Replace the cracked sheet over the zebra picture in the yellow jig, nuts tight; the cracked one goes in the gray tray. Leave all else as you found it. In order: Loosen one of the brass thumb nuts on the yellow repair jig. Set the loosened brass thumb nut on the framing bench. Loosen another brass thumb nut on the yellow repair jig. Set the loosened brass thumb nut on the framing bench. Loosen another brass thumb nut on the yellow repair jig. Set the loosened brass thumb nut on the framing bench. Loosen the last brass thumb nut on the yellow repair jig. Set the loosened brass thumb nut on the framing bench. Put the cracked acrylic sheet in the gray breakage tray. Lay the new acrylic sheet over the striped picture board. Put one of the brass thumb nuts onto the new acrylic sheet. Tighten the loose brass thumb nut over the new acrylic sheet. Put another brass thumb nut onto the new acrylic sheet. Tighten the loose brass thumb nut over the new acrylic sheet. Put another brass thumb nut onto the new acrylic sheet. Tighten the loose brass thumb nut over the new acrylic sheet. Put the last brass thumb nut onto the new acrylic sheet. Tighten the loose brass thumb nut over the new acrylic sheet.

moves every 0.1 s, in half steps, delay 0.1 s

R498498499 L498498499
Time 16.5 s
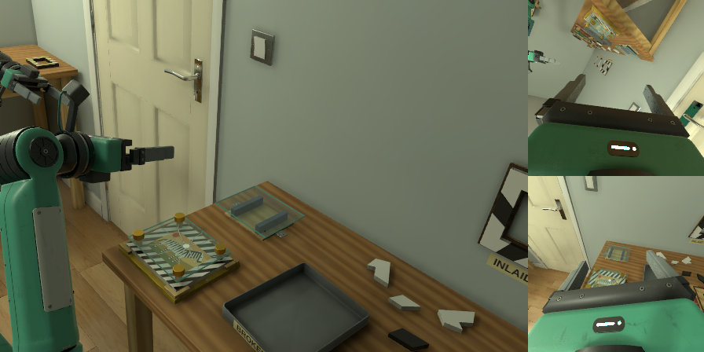C530 R455594428552529580585479452110e442654334 L368626546586531460529536589110e246658541

R498494499 L498494499
R496484499e500486500 L498486499e502488501
R496472499e498474499 L496474499e501474498
R497462497e498464499 L496460499e501462498
R497452497e502454499 L496452499e502456501
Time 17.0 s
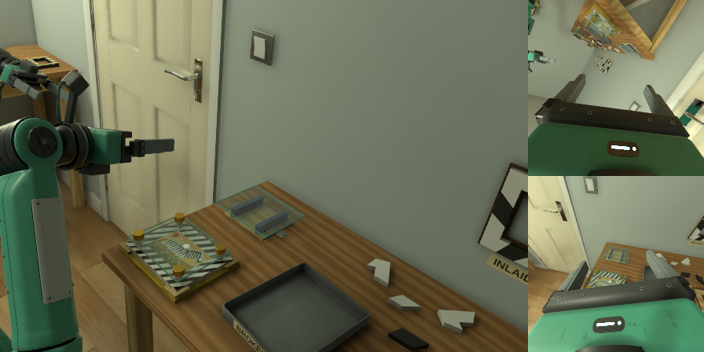C530 R455589428552529580585479452110e442651334 L368622546586531460529536589110e246655541

R498442499e507442498 L498444499e505452504
R498446499e504444499 L498446499e505452504
R496454499e501454498 L499454498e502456501
R496458499e500460500 L499458498e500460500
R498458499e500460500 L496458499e502460501
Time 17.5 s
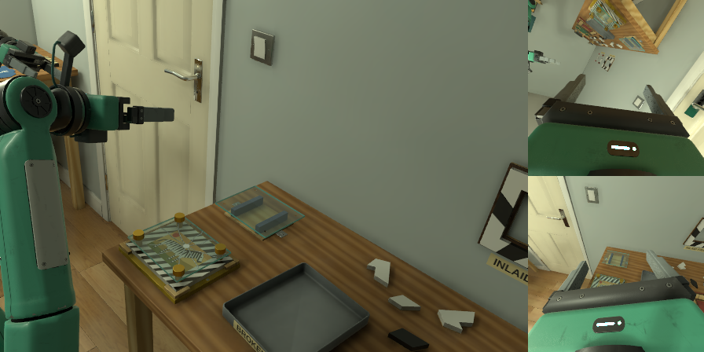C530 R455576428552529580585479452110e442637334 L368608546586531460529536589110e247642542

R498458499e500458500 L496458499e502460501
R496458499e500458500 L498458499e502460501
R496458499e500460500 L498458499e502462499
R496458499e498460499 L496458499e502460499
R496456499e498458499 L496458499e500458500
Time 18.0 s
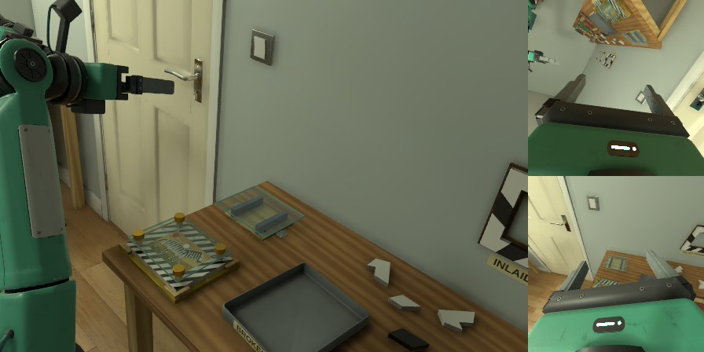C530 R455565428552529580585479452110e443626334 L368597546586531460529536589110e247631542

R497454497e501456498 L498454499e502456501
R499458498e501458498 L498458499e502460501
R498468499e496468499 L498468499e501466498
R498478499e494482500 L496480499e499476496
R496490499 L496490499
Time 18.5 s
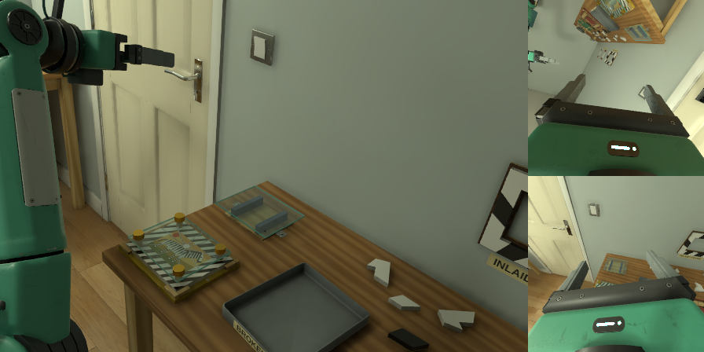C530 R455555428552529580585479452110e442615334 L368587546586531460529536589110e246620542

hold
hold
hold
hold
B500500499
B503502494
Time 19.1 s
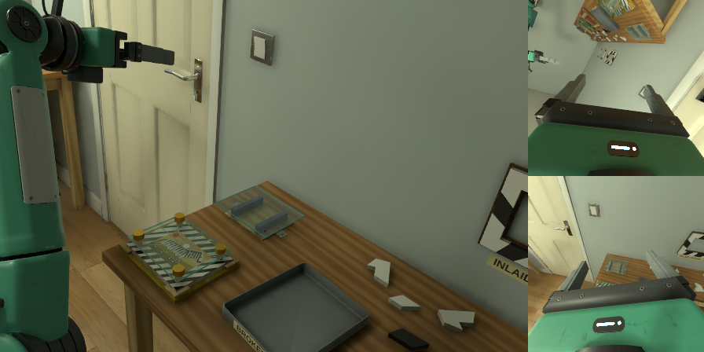C530 R455554428552529580585479452110e442615334 L368587546586531460529536589110e246619541

B507506485
B511510476
B515512467
B519515459
B522518451
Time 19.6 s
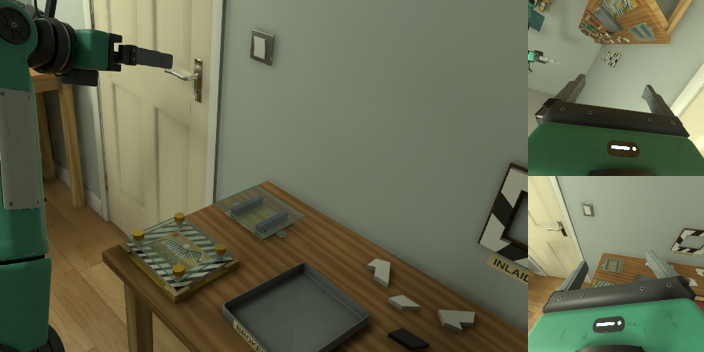C530 R456554423558529576582479446110e436614330 L377587547583531454535536587110e256619551

B525521444
B529523437
B532524431
B534525427
B535527424
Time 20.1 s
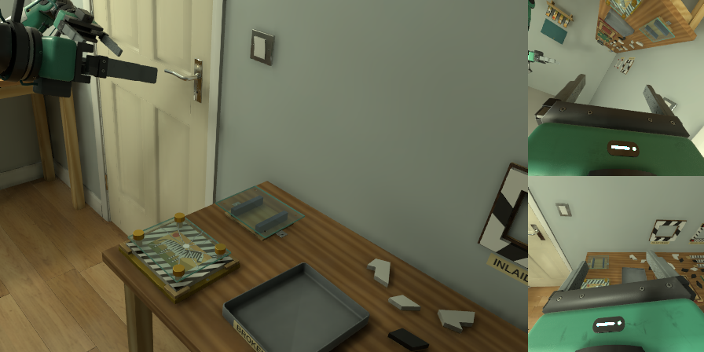C530 R456554407573529561568479429110e416614321 L407587545571531437553536577110e289618576

B536528421
B537528420
B537528419
B537528420
B535527423
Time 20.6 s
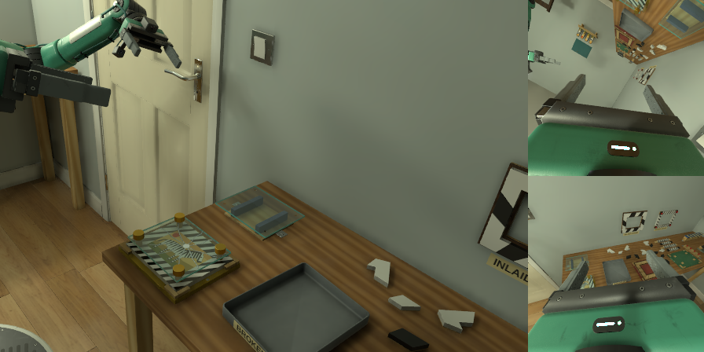C530 R450554386588529537543479412110e386615316 L445587533549531418574536557110e342618597

B534526426
B532525430
B530523435
L497498499 B527521440
B524519448
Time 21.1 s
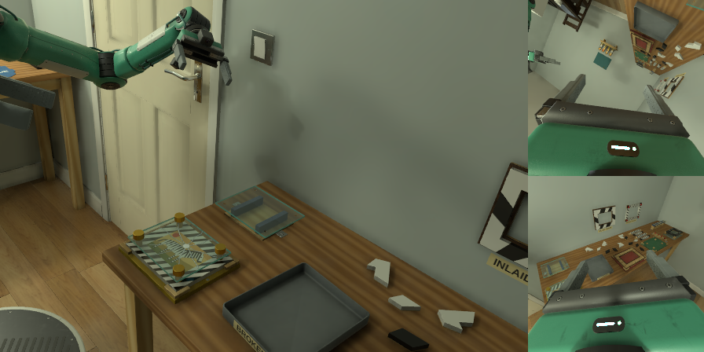C530 R440554369595529511518479404110e359615319 L475587511524531408587536535110e393618601

B520517456
B516514463
B512510472
B509507481
B504503491
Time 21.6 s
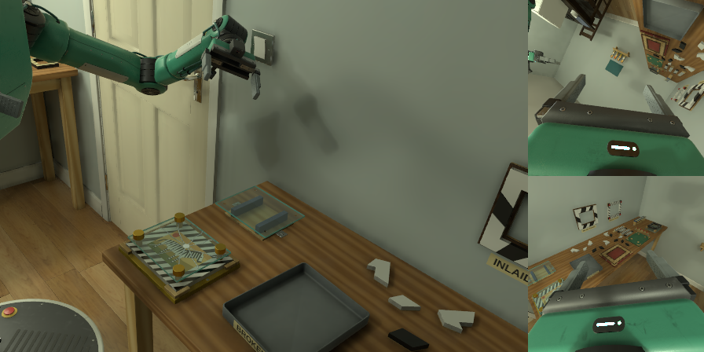C530 R432554360596529496502479402110e344615324 L489587496509531405591536521110e423618598

hold
hold
hold
hold
R501500504499498501460 L498502504501500499460
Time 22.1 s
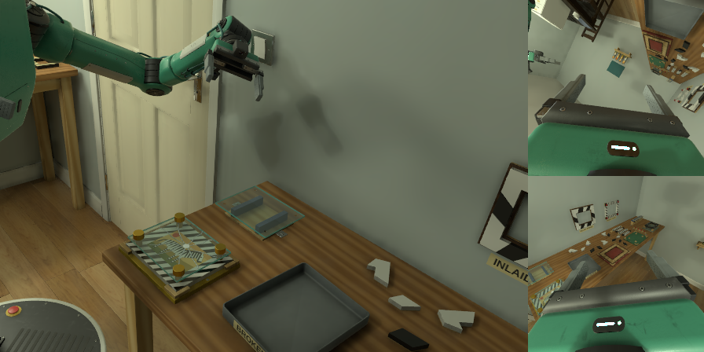C530 R431554359595529494500479402110e343615325 L490586493508531405591536519110e426618597

R507512510501486507460 L491516514507500490460
R512526519502470517460 L484532526515498481460
R522546529502450528460 L475556543526498470460
R529560539503434535469 L470574556534498460460
R534572548505424537500 L469590563539500457500
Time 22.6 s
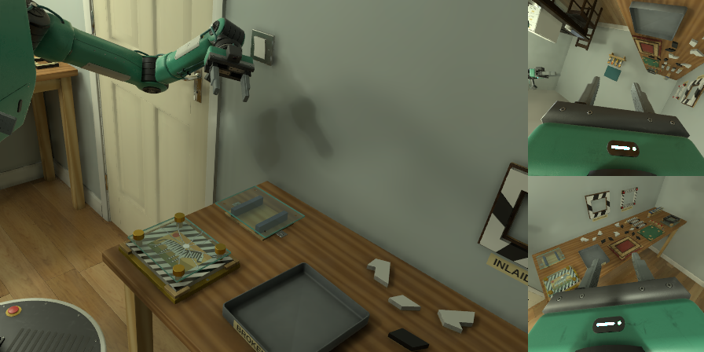C530 R434561363590541515525482405048e343614325 L487594499514540410595520523049e421618603

R535578555506420536500 L469596566542502457500
R533580557505426528500 L470594562540506464500
R530576560504434521500 L473590556538506470500
R523562553502450514500 L481576543532506475500
R515542539498470507500 L485552531523506484500
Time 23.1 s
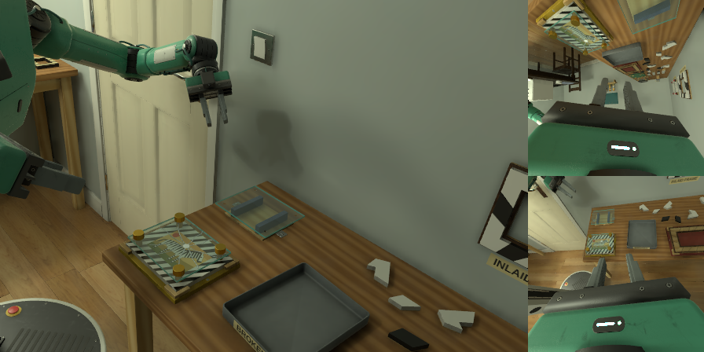C530 R444582377544560567583502444038e345600320 L480620515531562428595476520030e403616619

R509532530497482503500 L490538521514504489500
R508528526497486500500e507448493 L490534518513504490500
R507528521499488501500e528498501 L490534518514504492500
R508528523499486501500e545544507 L492534518514504492500
R515544539494482500500 L491554525519508488500
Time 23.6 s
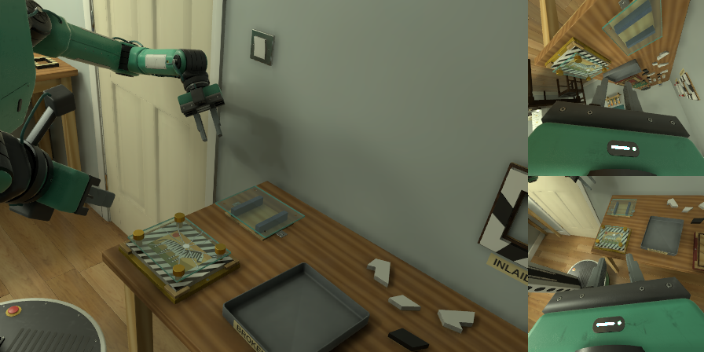C530 R448592386527563573592505462038e349585317 L477632522536570438592462510030e397615623

R524570563489478497500 L488586536530514482500
R528584581482478492500 L485608542537518478500
R529586588475484488500 L485616542537520481500
R528586590469492482500 L488618539536520482500
R526584588464498479500 L491616534534522487500
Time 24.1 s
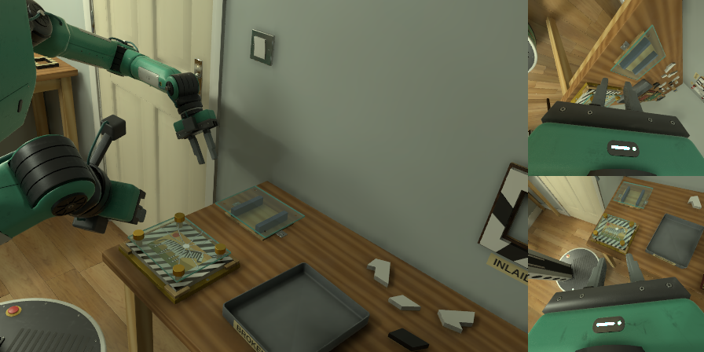C530 R455611403517571568598497479038e369606324 L474656531540579453584448485030e390616626

R525584587458504476500 L494616528531524489500
R525580587454508475500 L498612524529524489500
R523576585450510473500 L497594520523520492500
R521568580450512473500 L498568513517514495500
R515552565455512476500e583530576 L498540507511508497500
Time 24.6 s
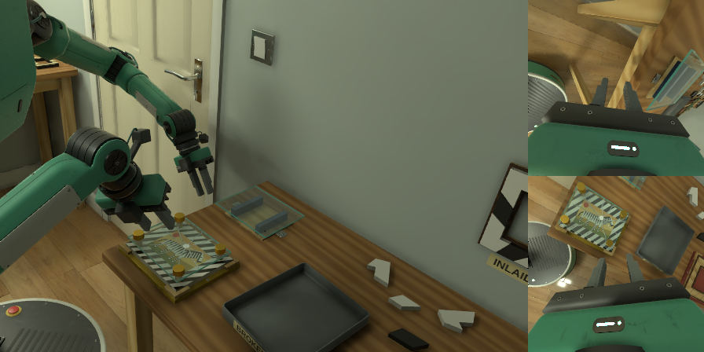C530 R462634427535587535594468485038e391619338 L473687538540585467572448453030e388623623

R509536547466510482500e564520561 L497514503
R505520526480506488500 L497500500
hold
R499500499
hold
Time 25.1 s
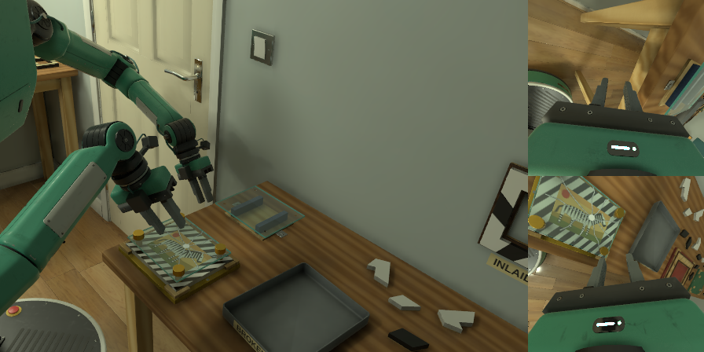C530 R465643439549587509587452489038e405624352 L473692539540587470569450448030e389625622

hold
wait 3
R497496497 L497496497
hold
hold
R497498500
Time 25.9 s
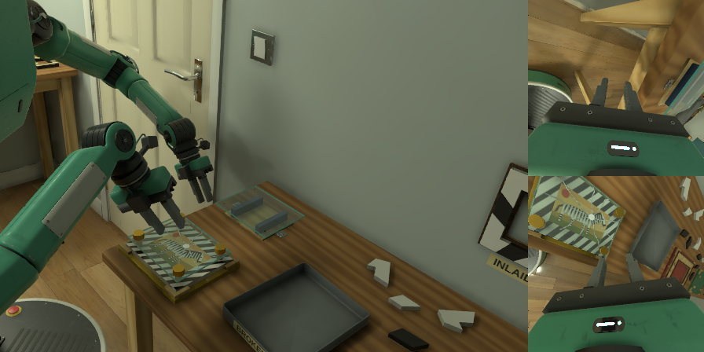C530 R465643439549587509587452489038e405624352 L473692539540587470569450448030e389625622

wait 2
Re510470488
Re519438476
Re520428475
Re520426478 L497498500
Re520426484
